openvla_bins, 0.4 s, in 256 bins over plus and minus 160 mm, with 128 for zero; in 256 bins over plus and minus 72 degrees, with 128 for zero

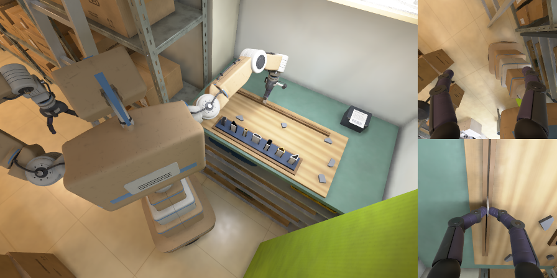R 356 -260 1214, 0 53 85, -58 69 -43, 1, tips 0 -8 146, 0 9 147. L -627 -61 891, 0 53 85, 89 -39 24, 126, tips 0 75 146, 0 -74 147. Base. Camera 979, 0 -53 -85

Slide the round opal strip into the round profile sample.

128 126 125 128 128 128 0 128 138 122 128 112 118 128 128 128 128 128 128 255 128 128 128 128 128 128 128 128 128
